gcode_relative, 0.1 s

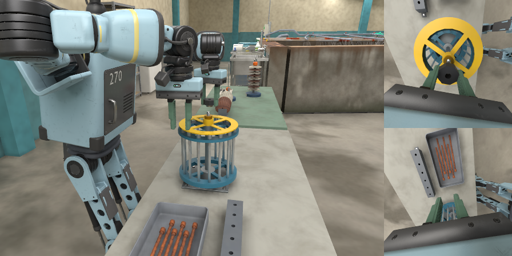R 392 -308 341, 0 0 -100, -100 -2 0, 28. L 423 13 322, -1 0 -100, -95 30 1, 42. Base. Camera 559 -950 571, -20 92 -34, 98 20 -1

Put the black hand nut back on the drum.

T2 G91 G1 X-0.9 Y-2.9 Z-4.8 A0.0 B0.0 C0.0 S29.8
